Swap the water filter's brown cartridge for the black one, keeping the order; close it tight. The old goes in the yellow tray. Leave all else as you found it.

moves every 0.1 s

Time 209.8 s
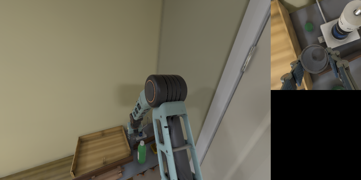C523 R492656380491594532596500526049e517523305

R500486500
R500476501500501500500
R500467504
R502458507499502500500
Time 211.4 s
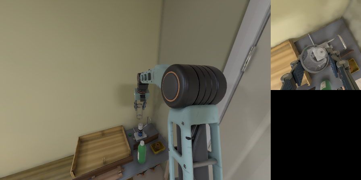C523 R505599397495595532599500515049e525515291

R509520504501502500500
R505528502500502500500
R503529501
R502524500500501500500
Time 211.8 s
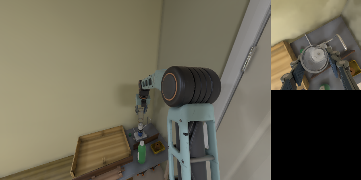C523 R508611398496595532599500513049e526516294

R501516500
R500507500
hold
R500500499
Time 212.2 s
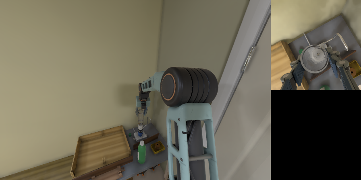C523 R508614399496595532599500512049e526517295

hold
hold
R500505500
R500510499
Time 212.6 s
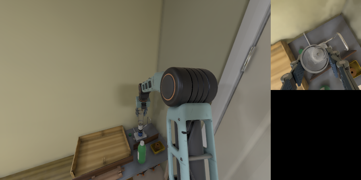C523 R508616398496595532599500512049e526517295

R499514499
R499516500
R500521500
R500527500
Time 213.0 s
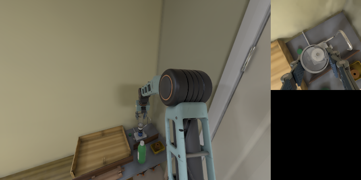C523 R508624398496595532599500512049e526518298

R500532500
R500537500
R501535500
R501530499
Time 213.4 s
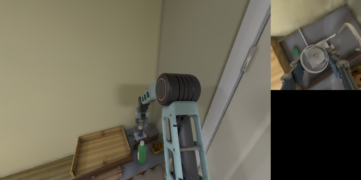C523 R508639398496595532599500512049e525522304

R500522499
R499515500
R500510500
R501508500
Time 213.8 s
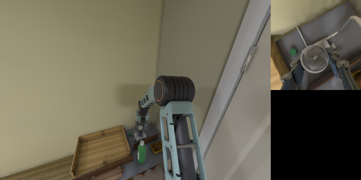C523 R508646398496595532599500512049e525525308

R501507499499500500500
R500509498
R500512498498500499500
R500514498497500499500
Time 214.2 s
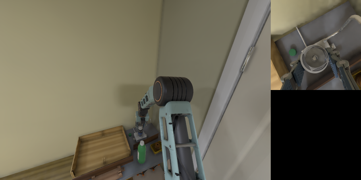C522 R508647399496595532599500512049e524525310

R500513498
hold
hold
R500504498499500500500
R500499499500500501500
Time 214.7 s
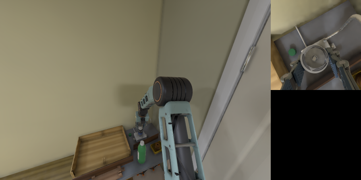C523 R508647398496595532599500512049e524526309

R500493499
R500489500501500501500
R500492499
R500496499500500500500
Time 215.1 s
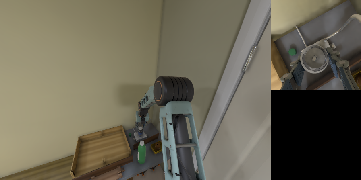C523 R508647398496595531599500512049e524525308

R500501498499500500500
R501506498498500500500
R501507498
hold
hold
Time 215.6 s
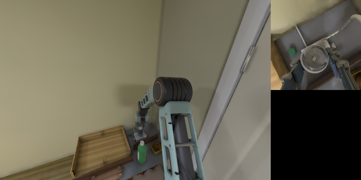C523 R508647399496595531599500512049e524526310

R500501499501500500500
R500495499503500500500
R500493500503500500500
hold
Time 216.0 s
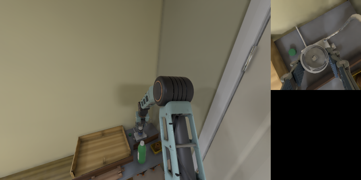C523 R508647398496595532599500512049e524525308

R500498499501500500500
R500504499500500500500
R500505499499500500500
hold
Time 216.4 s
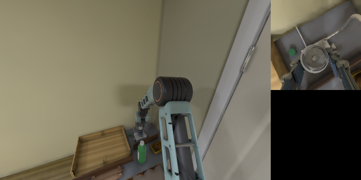C522 R508648399496595532599500512049e524526310

hold
R500499499502500500500
R500494500503500500500
R500492500503500500500
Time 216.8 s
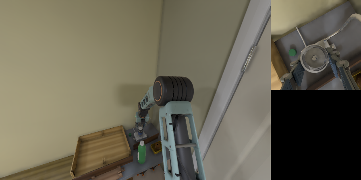C523 R508647398496594533599500512049e524525308

hold
R500496500501500500500
R500501500
R501502499500500500500
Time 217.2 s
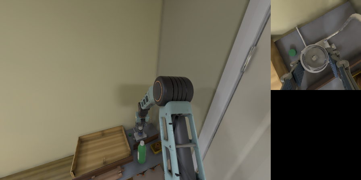C523 R508647398496594534599500512049e524525309

hold
hold
R500498500
R500493500501500500500
R500491500
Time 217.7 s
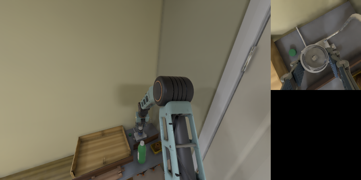C523 R508647398496594533599500512049e524525308

hold
R500495500501500500500
R500499500500500500500
R500500499
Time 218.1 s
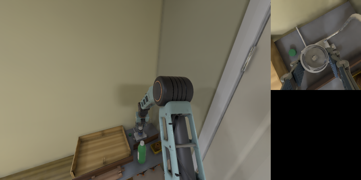C523 R508647398496594533599500512049e524525309

hold
hold
R500494500502500500500
R500489501503500500500
R500492500
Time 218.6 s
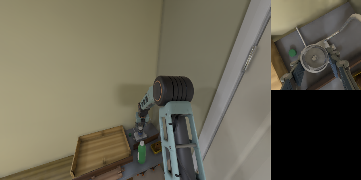C523 R508647398496594534599499512049e524525307

R500496500501500500500
R500497500
hold
hold
R500492500
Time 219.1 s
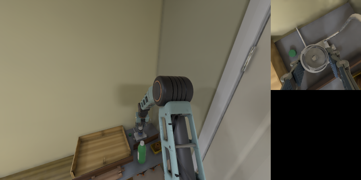C523 R508647398496594535599499512049e523525308

R500489500501500500500
R500491500
R500494500501500500500
R500495500
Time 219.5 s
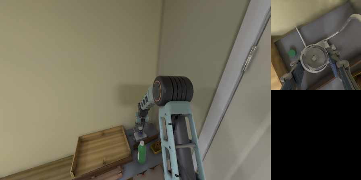C523 R508647398496594535599499512049e523525308

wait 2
R500498500
R500500500
R500503500
R500505499499500500500
